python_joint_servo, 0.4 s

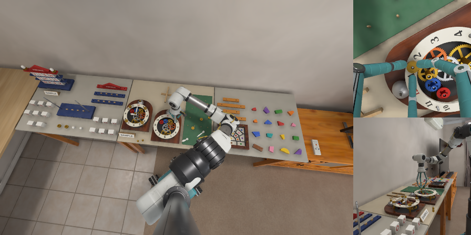R joints 4 49 -10 109 -131 99 125, 388 -329 105, 0 -1 -100, 24 97 -1, 23, tips 0 -18 198, 15 7 199, -17 11 199. Torso joints 508. Base. Head -39 67. Camera 20 -46 1228, 30 -24 -92, -62 -78 0
arm.servo_j([0.075, 0.854, -0.176, 1.902, -2.284, 1.732, 2.180])
arm.gripper.move(0.023)
arm.move_thumb(0.000, -0.018, 0.198)
arm.move_index(0.015, 0.007, 0.199)
arm.move_middle(-0.017, 0.011, 0.199)
torso.move(0.508)
base.move(0.000, 0.000, 0.000)
head.move(-0.674, 1.170)

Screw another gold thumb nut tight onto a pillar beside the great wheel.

arm.servo_j([0.050, 1.033, -0.272, 1.937, -2.148, 1.586, 1.491])
arm.gripper.move(0.038)
arm.move_thumb(0.000, -0.024, 0.199)
arm.move_index(0.022, 0.012, 0.199)
arm.move_middle(-0.021, 0.013, 0.200)
